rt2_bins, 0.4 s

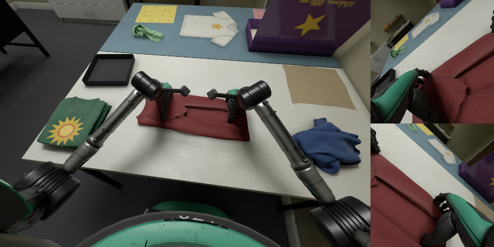R 512 -117 796, -4 0 -100, 100 -1 -4, 87, tips 15 4 124, 21 105 121, 5 106 122, -12 93 121, -27 89 109. L 518 134 796, -4 0 -100, -100 1 4, 96, tips 16 19 121, 21 -122 116, 5 -123 118, -12 -106 122, -26 -96 106. Base. Head 6 51. Camera 121 8 1296, 53 7 -84, 11 -99 -1

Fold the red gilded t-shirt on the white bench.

0 124 129 128 128 128 128 59 128 128 128 128 123 129 128 119 130 128 126 129 128 128 128 123 128 128 128 128 128 0 128 127 129 128 136 132 128 143 134 128 130 128 127 125 126 128 128 128 128 128
